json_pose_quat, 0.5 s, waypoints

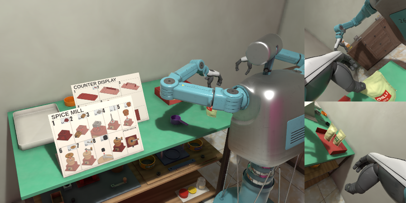R 504 -294 213, 16 6 -98, 92 34 17, 52, tips 15 14 124, 21 80 125, 4 80 126. L 424 26 206, 1 -26 -97, -1 97 -26, 52, tips 15 -13 125, 21 -81 125, 4 -80 126. Base. Camera -656 1132 936, 74 -45 -49, -51 -86 2
{"right": {"position": [0.504, -0.294, 0.213], "rotation": [0.051, 0.570, 0.817, 0.071], "gripper": 0.052, "thumb": [0.015, 0.014, 0.124], "index": [0.021, 0.080, 0.125], "middle": [0.004, 0.080, 0.126]}, "left": {"position": [0.424, 0.026, 0.206], "rotation": [0.002, -0.004, 0.991, -0.131], "gripper": 0.052, "thumb": [0.015, -0.013, 0.125], "index": [0.021, -0.081, 0.125], "middle": [0.004, -0.080, 0.126]}, "base": [0.000, 0.000, 0.000]}

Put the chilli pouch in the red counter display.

{"right": {"position": [0.504, -0.295, 0.213], "rotation": [0.050, 0.569, 0.818, 0.070], "thumb": [0.015, 0.013, 0.125], "index": [0.021, 0.081, 0.125], "middle": [0.004, 0.080, 0.125]}, "left": {"position": [0.424, 0.025, 0.147], "rotation": [0.000, -0.009, 0.991, -0.131], "gripper": 0.037, "thumb": [0.015, -0.021, 0.125], "index": [0.021, -0.071, 0.126], "middle": [0.005, -0.071, 0.126]}, "base": [0.000, 0.000, 0.001]}
